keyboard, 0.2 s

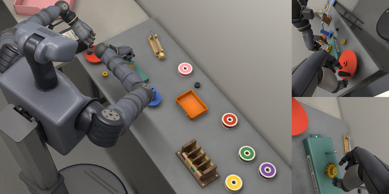R -90 1658 1259, 37 92 -15, 38 0 93, 21, tips 15 21 124, 15 72 125, 6 43 74, -10 40 66, -22 39 59. L -284 1666 1391, 33 93 13, -58 10 81, 17, tips 15 -24 125, 15 -70 126, 7 -44 74, -10 -40 66, -21 -39 60. Base. Camera 1732, 0 84 54, 100 0 0

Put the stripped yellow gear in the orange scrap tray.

R> d3 f13 L> x1
